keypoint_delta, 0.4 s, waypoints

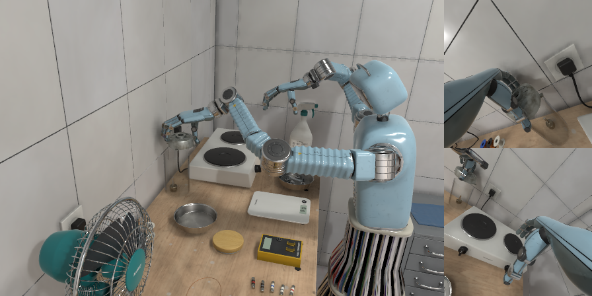R 263 494 1531, 0 100 0, -91 0 42, 108, tips 16 23 126, 25 155 127, 7 155 127, -11 156 122, -28 156 103. L -136 547 1304, -12 99 0, 99 12 1, 98, tips 17 -30 127, 25 -145 127, 6 -145 127, -12 -139 122, -27 -140 106. Camera 777, 1 41 91, 100 -3 0

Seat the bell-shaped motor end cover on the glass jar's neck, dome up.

R500500500500500499500500499 L485521505480499507511498488t499488501i499513502m500508501r500502500l500501500
